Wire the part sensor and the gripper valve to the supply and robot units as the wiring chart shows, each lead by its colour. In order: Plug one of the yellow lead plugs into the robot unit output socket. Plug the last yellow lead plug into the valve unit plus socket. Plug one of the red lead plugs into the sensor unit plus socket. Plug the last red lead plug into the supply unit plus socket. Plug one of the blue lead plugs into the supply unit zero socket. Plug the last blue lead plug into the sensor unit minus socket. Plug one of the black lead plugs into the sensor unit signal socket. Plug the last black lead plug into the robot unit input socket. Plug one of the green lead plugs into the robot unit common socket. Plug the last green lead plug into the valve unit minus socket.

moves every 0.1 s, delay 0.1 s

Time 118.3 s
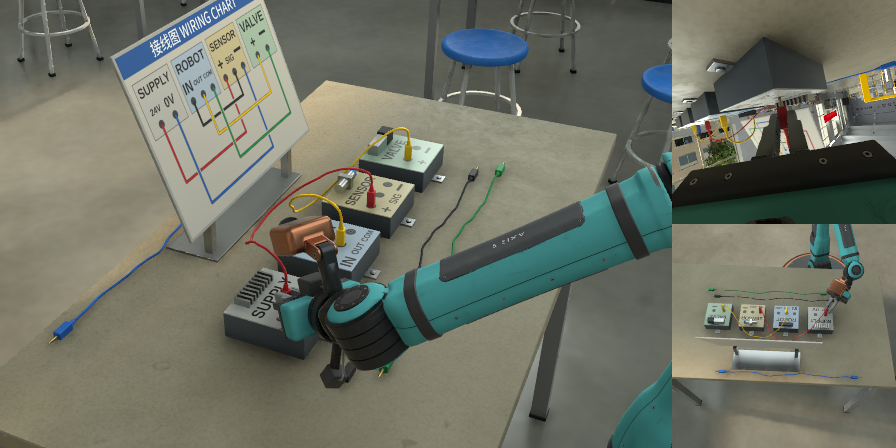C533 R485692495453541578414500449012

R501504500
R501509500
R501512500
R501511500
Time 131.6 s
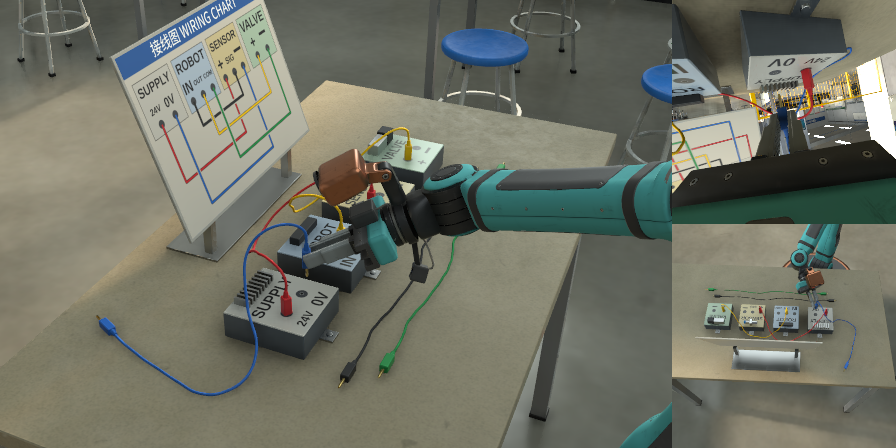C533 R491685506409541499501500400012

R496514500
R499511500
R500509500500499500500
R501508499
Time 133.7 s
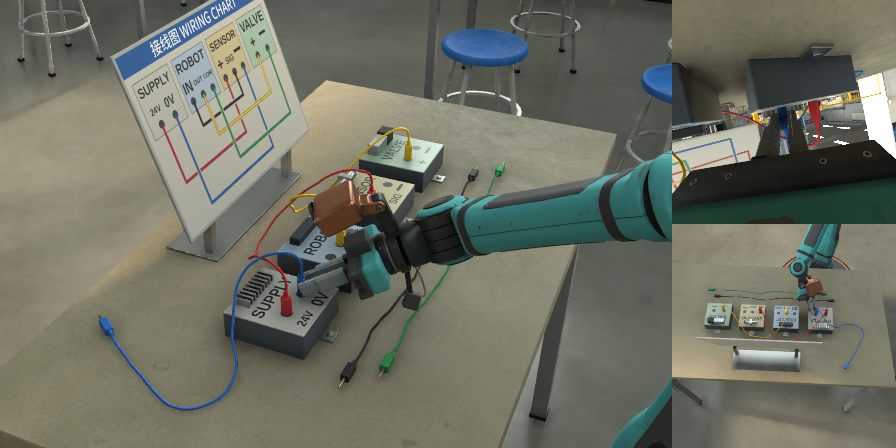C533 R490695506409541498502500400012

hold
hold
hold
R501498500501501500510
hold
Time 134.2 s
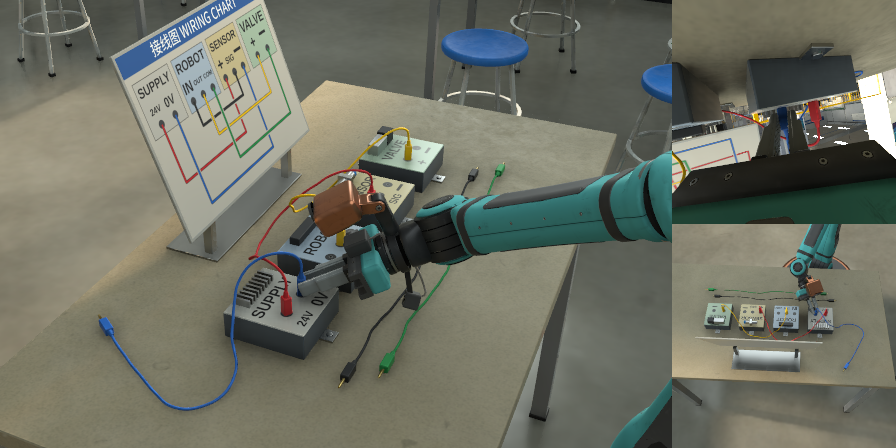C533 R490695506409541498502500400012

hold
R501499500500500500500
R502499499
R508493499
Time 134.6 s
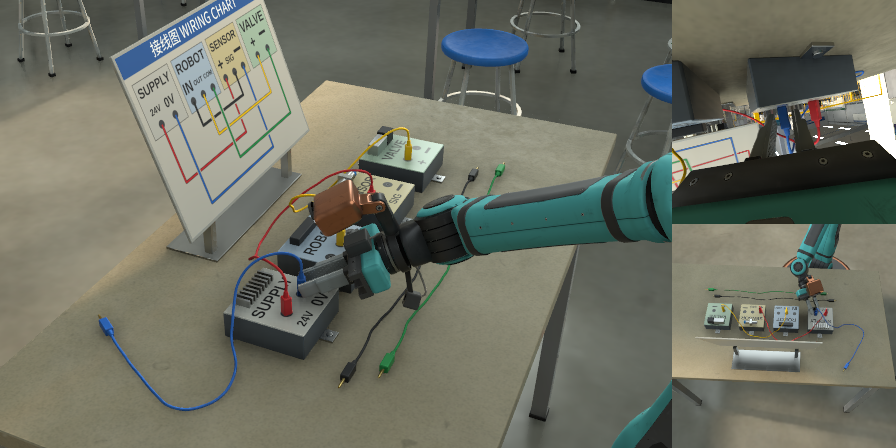C533 R490695507409541499502501400022

R516486499501499500500
R522477500504496498500
R523470500508492496500
R519467499511489494500
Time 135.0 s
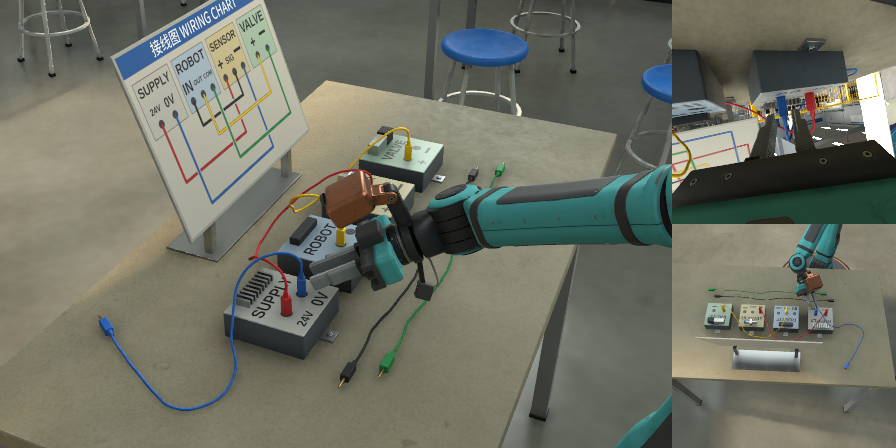C533 R495690506409542497504503400022

R513467498514486492500
R505469497515485492500
R498471497516484491500
R492473496516484491500
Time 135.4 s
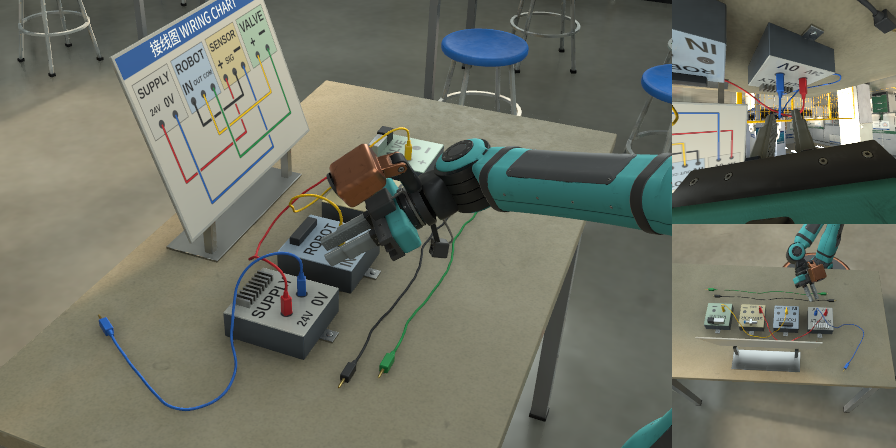C533 R499679506415551491521519404022

R487474496516484491500
R483475495516485492500
R479477494515485492500
R476479493515484492500
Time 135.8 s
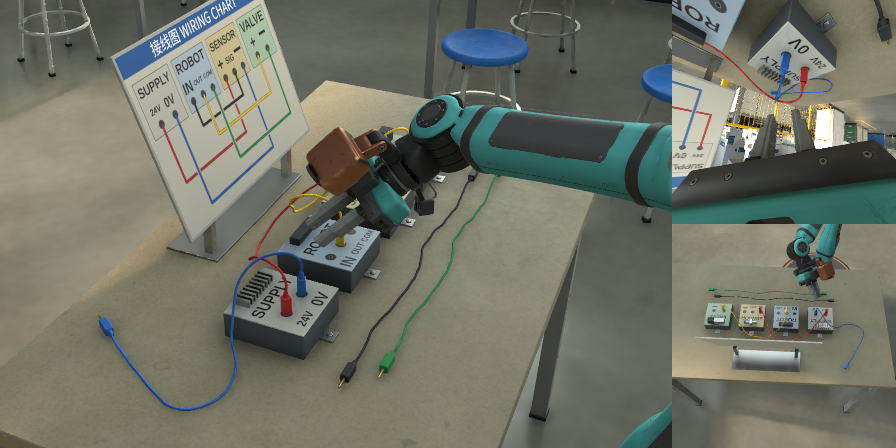C533 R493670504424564487544535417022

R472482493515484492500
R469486493516484492500
R466490492516484492500
R463495491516484492500
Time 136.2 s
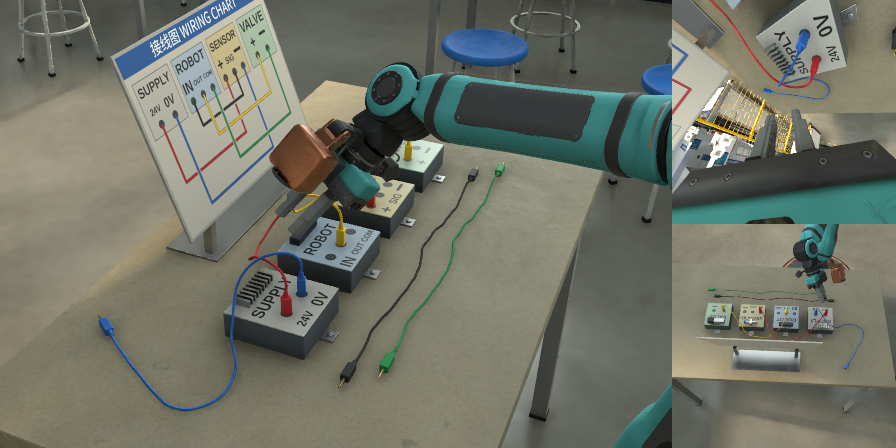C533 R484665502433573486560542433022

R462498491516485492500
R461500491516485492500
R461500491515485492500
R461500492515484492500
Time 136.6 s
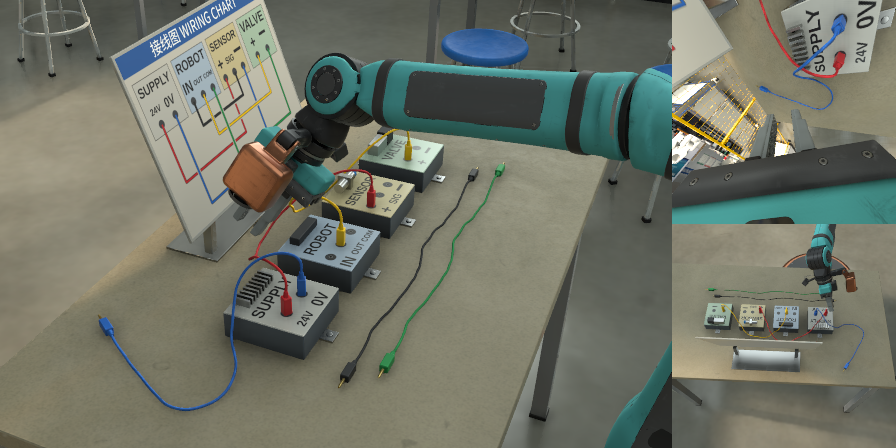C533 R470665499444582490576546454022

R461500492515484492500
R461502492516484492500
R460504492516485492500
R460508493516485492500
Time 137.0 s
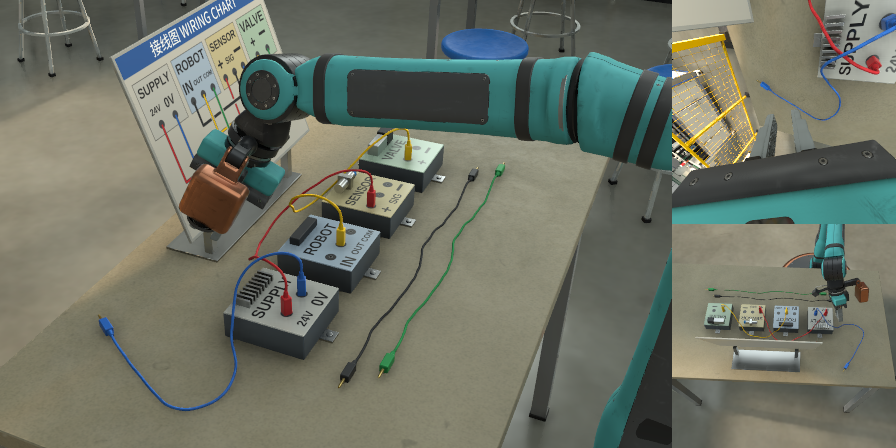C533 R456665497454589496587544479022

R461511493516485492500
R462515493516484492500
R463517493515484492500
R466520494515484492500
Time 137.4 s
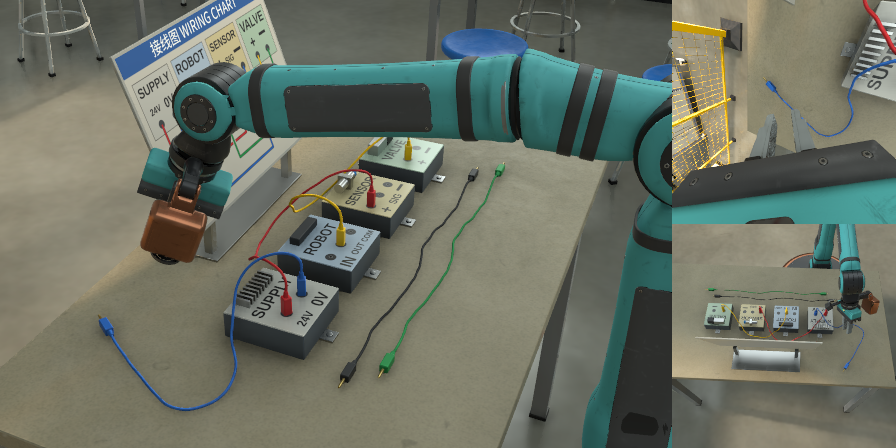C533 R442670494463593506593536504022

R468522495516485492500
R472525496516485492500
R474526498516485492500
R478528500516484492500
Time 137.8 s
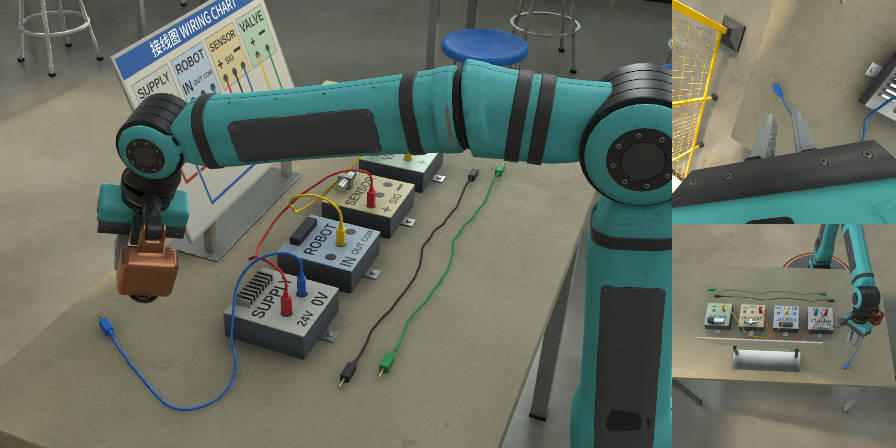C533 R431678493471594518593523528022

R481530501516485492500
R484532502515486492500
R485533503513488493500
R489531504509491495500
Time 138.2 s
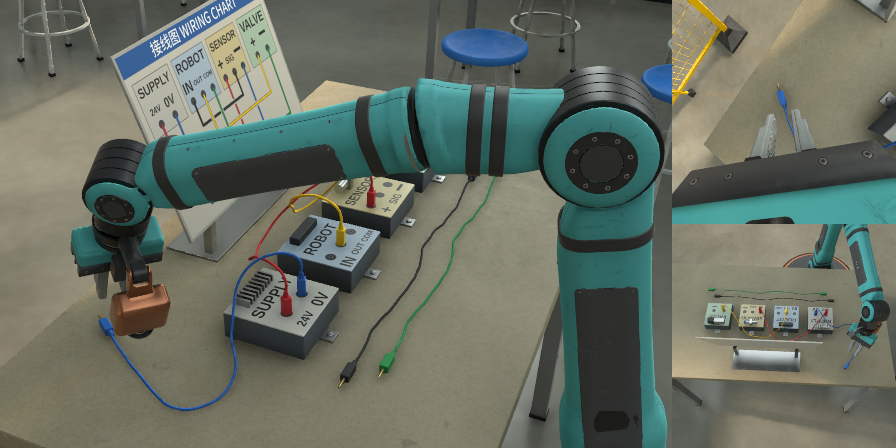C533 R424689493476592531588507547022

R494526503505494497500
R498516502
R500507501
hold
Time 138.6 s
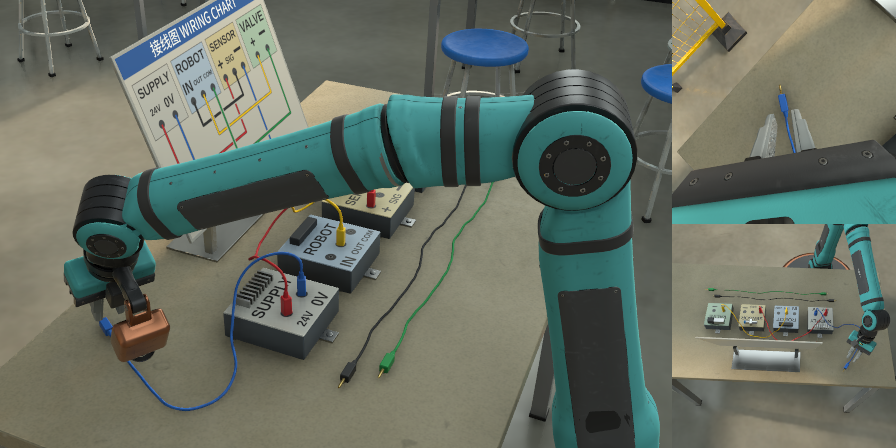C533 R421698494477591535584500554022

R501499501
hold
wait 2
R499505503501501500500
R496512506
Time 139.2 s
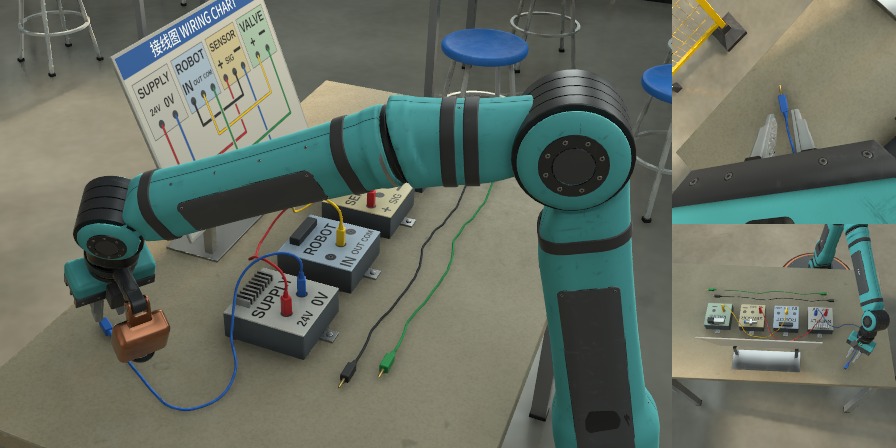C533 R421699495477591535584501554022

R494519508
R494520508
R496517507
R497514506
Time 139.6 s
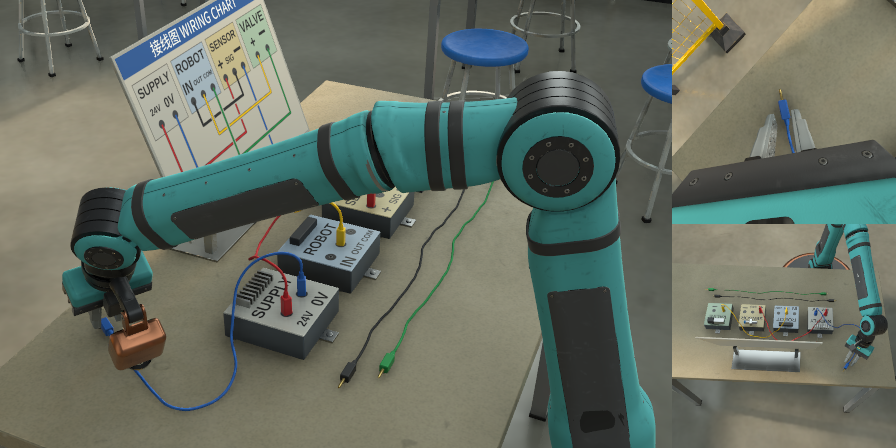C533 R419704497478591536585500553022

R499510505
R499507504
R500503502
hold
